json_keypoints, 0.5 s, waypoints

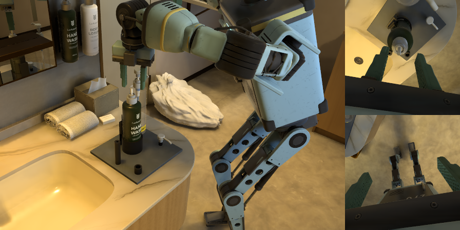R 363 -46 398, 0 0 -100, 0 -100 0, 110. L 518 284 255, 0 0 -100, -96 29 0, 44. Camera 530 1207 755, -12 -83 -55, -99 10 6
{"right": {"points": [362.6, -46.6, 518.2, 362.7, 18.5, 398.3, 362.6, -111.5, 398.1]}, "left": {"points": [517.7, 284.6, 375.1, 487.2, 293.7, 254.9, 548.7, 274.8, 255.2]}}

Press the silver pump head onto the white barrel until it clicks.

{"right": {"points": [362.4, -46.6, 518.4, 362.7, 18.5, 398.5, 362.3, -111.5, 398.4]}, "left": {"points": [440.7, 288.2, 374.7, 422.6, 266.1, 254.5, 471.9, 297.3, 255.6]}}
